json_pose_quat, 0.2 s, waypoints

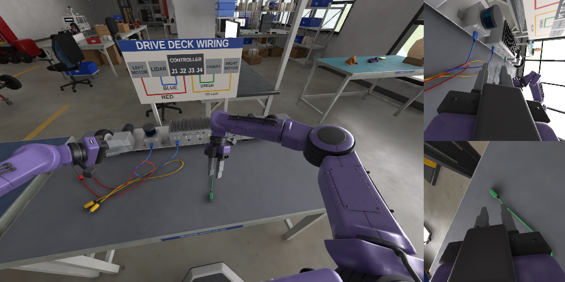R 457 -78 884, -56 18 -81, 68 67 -32, 30. L 564 259 992, 60 -65 -47, -1 -59 81, 27. Base. Camera 132 -13 1379, 72 -12 -68, -16 -99 0
{"right": {"position": [0.457, -0.078, 0.884], "rotation": [0.309, -0.407, -0.859, 0.039], "gripper": 0.030}, "left": {"position": [0.564, 0.259, 0.992], "rotation": [0.434, 0.845, 0.139, 0.281], "gripper": 0.027}, "base": [0.000, 0.000, 0.000]}

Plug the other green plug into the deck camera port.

{"right": {"position": [0.438, -0.070, 0.879], "rotation": [0.273, -0.240, -0.932, 0.009]}, "left": {"position": [0.563, 0.258, 0.992], "rotation": [0.439, 0.842, 0.142, 0.278]}, "base": [0.000, 0.000, 0.001]}
